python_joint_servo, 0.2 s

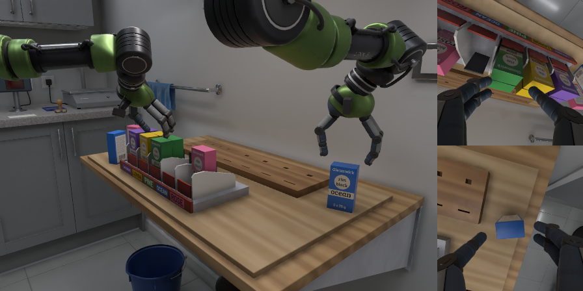R joints 4 26 63 40 -99 66, 626 -180 146, 13 5 -99, 35 -94 0, 78, tips 0 -48 145, 12 48 147, -12 47 147. L joints -29 -26 120 -48 -103 -38, 363 212 170, 51 13 -85, -31 95 -3, 61, tips 0 40 145, 12 -38 146, -12 -38 147. Torso joints 837. Base. Camera -16 -538 338, 60 76 -25, 79 -62 0
right.servo_j([0.068, 0.456, 1.103, 0.694, -1.732, 1.146])
right.gripper.move(0.078)
right.move_thumb(0.000, -0.048, 0.145)
right.move_index(0.012, 0.048, 0.147)
right.move_middle(-0.012, 0.047, 0.147)
left.servo_j([-0.510, -0.446, 2.091, -0.830, -1.800, -0.669])
left.gripper.move(0.061)
left.move_thumb(0.000, 0.040, 0.145)
left.move_index(0.012, -0.038, 0.146)
left.move_middle(-0.012, -0.038, 0.147)
torso.move(0.837)
base.move(0.000, 0.000, 0.000)

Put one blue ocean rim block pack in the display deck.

right.gripper.move(0.079)
left.servo_j([-0.273, -0.434, 2.156, -0.621, -1.912, -0.444])
left.gripper.move(0.062)
left.move_thumb(0.000, 0.039, 0.145)
left.move_index(0.012, -0.039, 0.147)
